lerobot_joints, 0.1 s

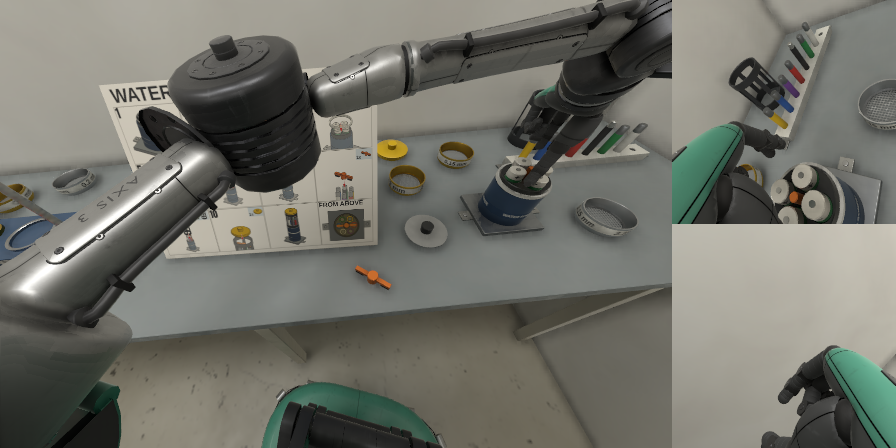R joints 147 4 -30 57 29 -110 24, 480 -95 687, 58 0 -82, 82 -1 58, 17, tips 15 24 124, 15 70 126, 6 43 74, -10 40 66, -22 39 60. L joints 110 -12 -85 60 66 -71 49, 570 -231 135, 1 1 -100, -89 45 0, 96, tips 15 9 124, 24 -105 124, 6 -105 125, -10 -40 66, -21 -39 60. Torso joints 154. Base. Head 13 38. Camera 188 19 385, 60 18 -78, 22 -97 -5
{"right_j1.pos": 146.8, "right_j2.pos": 3.7, "right_j3.pos": -30.1, "right_j4.pos": 56.8, "right_j5.pos": 29.3, "right_j6.pos": -110.4, "right_j7.pos": 24.5, "right_grip.pos": 18, "right_thumb_x.pos": 15.3, "right_thumb_y.pos": 24.1, "right_thumb_z.pos": 124.5, "right_index_x.pos": 15.4, "right_index_y.pos": 69.7, "right_index_z.pos": 125.5, "right_middle_x.pos": 6.2, "right_middle_y.pos": 43.2, "right_middle_z.pos": 74.2, "right_ring_x.pos": -9.8, "right_ring_y.pos": 40.0, "right_ring_z.pos": 66.0, "right_little_x.pos": -21.6, "right_little_y.pos": 38.9, "right_little_z.pos": 59.9, "left_j1.pos": 110.3, "left_j2.pos": -12.3, "left_j3.pos": -85.1, "left_j4.pos": 60.0, "left_j5.pos": 65.7, "left_j6.pos": -70.9, "left_j7.pos": 48.9, "left_grip.pos": 100, "left_thumb_x.pos": 14.5, "left_thumb_y.pos": 8.9, "left_thumb_z.pos": 123.9, "left_index_x.pos": 24.0, "left_index_y.pos": -105.4, "left_index_z.pos": 124.4, "left_middle_x.pos": 6.3, "left_middle_y.pos": -105.1, "left_middle_z.pos": 125.4, "left_ring_x.pos": -10.2, "left_ring_y.pos": -39.9, "left_ring_z.pos": 65.9, "left_little_x.pos": -21.2, "left_little_y.pos": -39.1, "left_little_z.pos": 59.9, "t1.pos": 153.8, "forward.pos": 0.0, "left.pos": 0.0, "turn_left.pos": 0.0, "pan.pos": 12.9, "tilt.pos": 37.8}

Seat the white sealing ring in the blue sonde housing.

{"right_j1.pos": 146.2, "right_j2.pos": 3.9, "right_j3.pos": -30.1, "right_j4.pos": 57.5, "right_j5.pos": 29.3, "right_j6.pos": -110.6, "right_j7.pos": 24.6, "right_grip.pos": 18, "right_thumb_x.pos": 15.2, "right_thumb_y.pos": 24.2, "right_thumb_z.pos": 124.5, "right_index_x.pos": 15.3, "right_index_y.pos": 69.9, "right_index_z.pos": 125.5, "right_middle_x.pos": 6.2, "right_middle_y.pos": 43.3, "right_middle_z.pos": 74.4, "right_ring_x.pos": -9.9, "right_ring_y.pos": 39.9, "right_ring_z.pos": 65.9, "right_little_x.pos": -21.3, "right_little_y.pos": 38.9, "right_little_z.pos": 59.9, "left_j1.pos": 112.0, "left_j2.pos": -11.8, "left_j3.pos": -85.9, "left_j4.pos": 60.0, "left_j5.pos": 68.6, "left_j6.pos": -70.5, "left_j7.pos": 48.2, "left_grip.pos": 100, "left_thumb_x.pos": 14.7, "left_thumb_y.pos": 10.5, "left_thumb_z.pos": 123.3, "left_index_x.pos": 23.9, "left_index_y.pos": -105.4, "left_index_z.pos": 124.6, "left_middle_x.pos": 6.2, "left_middle_y.pos": -105.0, "left_middle_z.pos": 125.3, "left_ring_x.pos": -10.3, "left_ring_y.pos": -40.0, "left_ring_z.pos": 66.0, "left_little_x.pos": -20.8, "left_little_y.pos": -39.0, "left_little_z.pos": 59.5, "t1.pos": 155.1, "forward.pos": -0.2, "left.pos": 0.1, "turn_left.pos": 0.0, "pan.pos": 12.9, "tilt.pos": 37.8}
